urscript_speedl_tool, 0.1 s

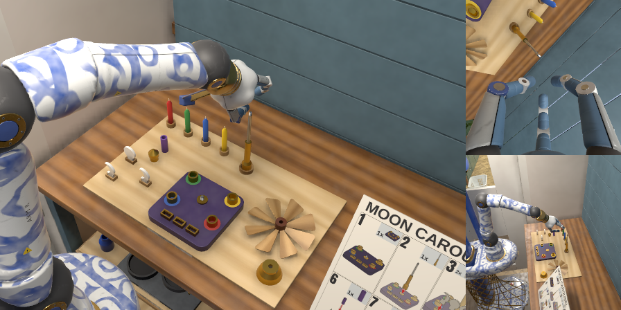R 46 616 762, 30 73 62, 19 -68 71, 31, tips 0 -24 146, 20 11 147, -20 12 147. Camera 921, 2 72 69, 100 -3 0

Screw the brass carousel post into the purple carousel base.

speedl(in_tool([0.007, 0.002, 0.065, 0.31, 0.09, -0.63]), a=5)
rq_move(199)
set_thumb([0.000, 0.000, 0.000])
set_index([0.000, 0.000, 0.000])
set_middle([0.000, 0.000, 0.000])
